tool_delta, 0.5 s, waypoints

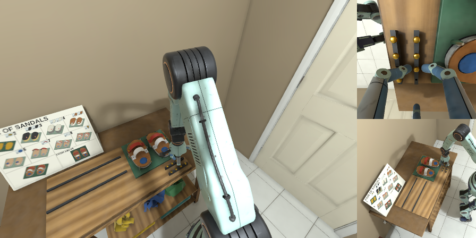R -3 700 469, 1 100 -1, -7 1 100, 80, tips 0 -20 146, 19 10 147, -88 51 135. Base. Camera 737, 0 65 76, 100 0 0

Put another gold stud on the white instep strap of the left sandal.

R500500500500500500494t500505500i495498500m500500500 B500500500
